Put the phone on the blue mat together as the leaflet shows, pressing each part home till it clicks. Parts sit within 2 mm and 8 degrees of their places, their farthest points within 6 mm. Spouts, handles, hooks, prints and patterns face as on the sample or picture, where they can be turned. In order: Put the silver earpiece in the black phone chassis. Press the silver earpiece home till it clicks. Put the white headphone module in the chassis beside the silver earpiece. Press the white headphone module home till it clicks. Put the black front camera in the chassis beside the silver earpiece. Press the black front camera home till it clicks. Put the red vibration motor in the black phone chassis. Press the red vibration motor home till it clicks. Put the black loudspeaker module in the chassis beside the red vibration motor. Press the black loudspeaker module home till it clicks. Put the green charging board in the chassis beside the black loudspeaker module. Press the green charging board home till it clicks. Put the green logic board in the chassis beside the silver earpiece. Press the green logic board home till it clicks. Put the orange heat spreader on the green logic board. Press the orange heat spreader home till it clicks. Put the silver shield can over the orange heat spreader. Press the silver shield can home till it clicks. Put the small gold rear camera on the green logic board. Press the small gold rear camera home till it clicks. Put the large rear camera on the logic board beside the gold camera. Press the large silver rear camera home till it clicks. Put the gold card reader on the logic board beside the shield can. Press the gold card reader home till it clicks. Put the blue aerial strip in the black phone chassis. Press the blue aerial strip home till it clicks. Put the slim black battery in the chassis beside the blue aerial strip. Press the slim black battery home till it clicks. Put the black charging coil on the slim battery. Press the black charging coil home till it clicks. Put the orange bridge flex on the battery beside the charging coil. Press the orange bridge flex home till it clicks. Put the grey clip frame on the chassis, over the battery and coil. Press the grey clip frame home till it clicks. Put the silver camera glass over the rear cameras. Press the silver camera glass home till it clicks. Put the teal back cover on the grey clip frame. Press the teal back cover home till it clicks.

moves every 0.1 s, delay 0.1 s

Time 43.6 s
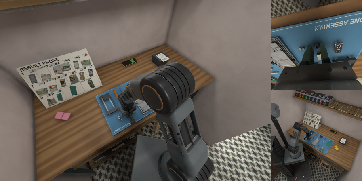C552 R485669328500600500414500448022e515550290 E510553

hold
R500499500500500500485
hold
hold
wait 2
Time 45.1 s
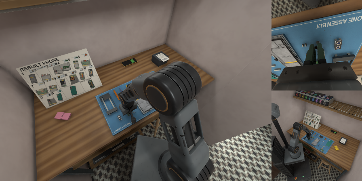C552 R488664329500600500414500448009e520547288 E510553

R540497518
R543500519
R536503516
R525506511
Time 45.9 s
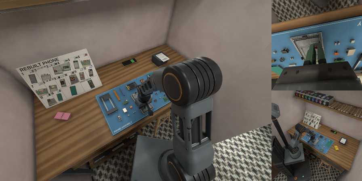C552 R510665339500600501414500448009e529547293 E510553

R500500500
R500502500
R500505500
R500507500
R500506500
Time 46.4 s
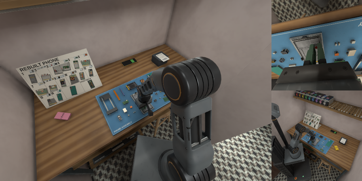C552 R510666339500600501414500448009e528547294 E510553

R500504500
R500503500
hold
hold
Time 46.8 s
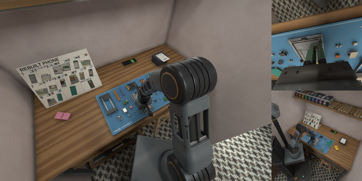C552 R510668339500600501414500448009e528548295 E510553

R501501500499500500505
hold
R500500500500500500500
hold
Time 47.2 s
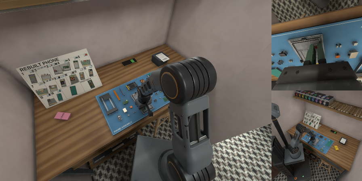C552 R510668339500600500414500448014e528548295 E510553

hold
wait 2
R500498500
R500495500
R498495499
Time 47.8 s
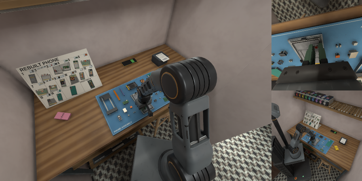C552 R510667339500600500414500448014e528548294 E510553

R496497497
R494500496
R494502497
R496503498
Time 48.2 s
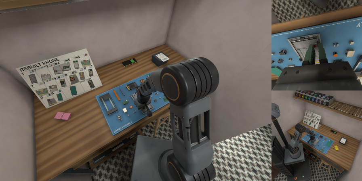C552 R508666338500600500414500448014e527547293 E510553

R499503499
R500503499
R500505500
R501507500
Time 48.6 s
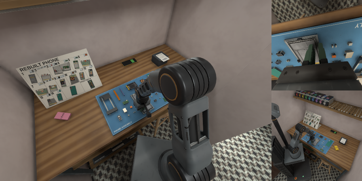C552 R507667338500600500414500448014e527548294 E510553

R501508500
R501510499
R501512499
R501514499
